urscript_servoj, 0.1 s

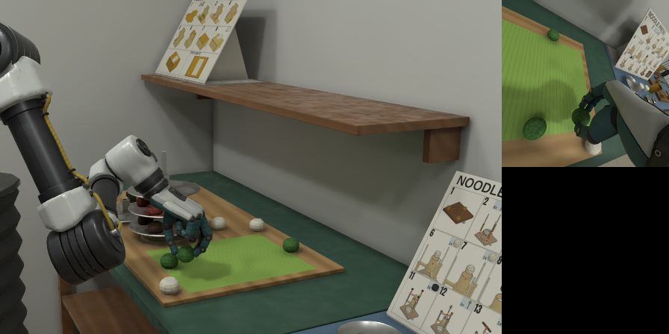R joints -17 28 125 -12 -107 90, 273 -424 79, 1 -1 -100, 9 -100 1, 29, tips 15 23 124, 24 67 125, 6 68 125, -10 40 59, -21 40 54. Torso joints 388. Base. Camera -990 -723 540, 97 13 -22, 13 -99 1
servoj([-0.3027, 0.4889, 2.1857, -0.2075, -1.8666, 1.5790])
rq_move(177)
set_thumb([0.015, 0.023, 0.124])
set_index([0.024, 0.067, 0.125])
set_middle([0.006, 0.068, 0.125])
set_ring([-0.010, 0.040, 0.059])
set_little([-0.021, 0.040, 0.054])
set_torso([0.388])
set_base([0.000, 0.000, 0.0000])

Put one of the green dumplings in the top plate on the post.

servoj([-0.1062, 0.2894, 2.1465, -0.4164, -1.9310, 1.3341])
rq_move(218)
set_thumb([0.016, 0.029, 0.123])
set_index([0.023, 0.064, 0.124])
set_middle([0.006, 0.065, 0.124])
set_ring([-0.010, 0.040, 0.058])
set_little([-0.021, 0.041, 0.053])
set_base([0.000, 0.000, -0.0002])
